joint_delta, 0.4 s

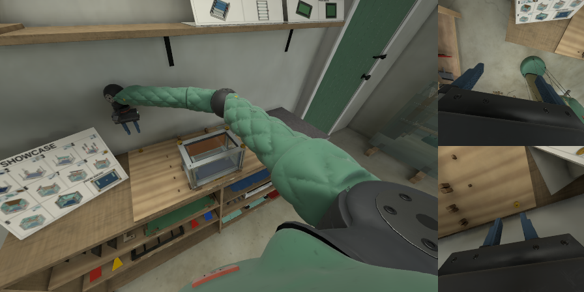R joints 82 11 -85 69 -98 90 -117, 913 96 1036, -1 0 -100, 11 99 0, 38. L joints 24 113 -1 113 119 -102 21, 496 603 1433, 0 0 -100, 0 -100 0, 110. Torso joints 770. Base. Head -27 43. Camera 136 -30 1534, 64 -33 -69, -45 -89 1

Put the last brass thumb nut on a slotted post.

R458459472421473440402500 L500500501501501500501500 B500500500 E501500
